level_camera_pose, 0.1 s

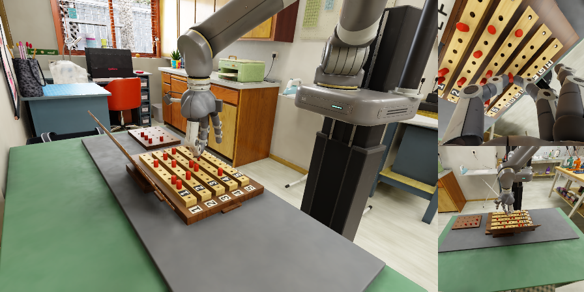R -43 272 649, 2 100 7, 30 -7 95, 5, tips 0 -16 174, 30 95 176, 0 13 177, -30 95 176. Camera 362, 2 37 93, 100 -6 0
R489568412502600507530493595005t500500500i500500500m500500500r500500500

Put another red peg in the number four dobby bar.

R489571412502600507530493595000t500528485m500457472r500500499
